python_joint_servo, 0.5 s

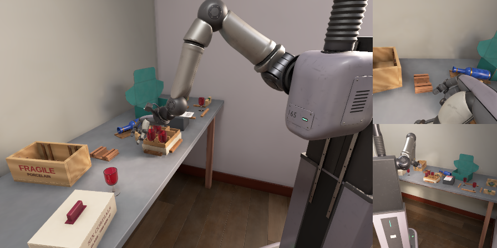R joints 134 16 -4 115 34 41 32, 545 -292 125, 61 16 -77, 26 -97 1, 36, tips 12 6 104, 12 72 106, 5 37 62, -8 34 55. Torso joints 765. Base. Camera 560 419 468, -26 -88 -39, -96 28 0
arm.servo_j([2.331, 0.282, -0.063, 2.008, 0.597, 0.712, 0.565])
arm.gripper.move(0.036)
arm.move_thumb(0.012, 0.006, 0.104)
arm.move_index(0.012, 0.072, 0.106)
arm.move_middle(0.005, 0.037, 0.062)
arm.move_ring(-0.008, 0.034, 0.055)
torso.move(0.765)
base.move(0.000, 0.000, 0.000)

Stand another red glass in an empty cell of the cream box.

arm.servo_j([2.176, -0.043, 0.122, 1.694, 1.205, 0.701, 0.328])
arm.gripper.move(0.035)
arm.move_thumb(0.013, 0.006, 0.104)
arm.move_index(0.013, 0.072, 0.106)
arm.move_middle(0.005, 0.036, 0.061)
arm.move_ring(-0.008, 0.034, 0.056)
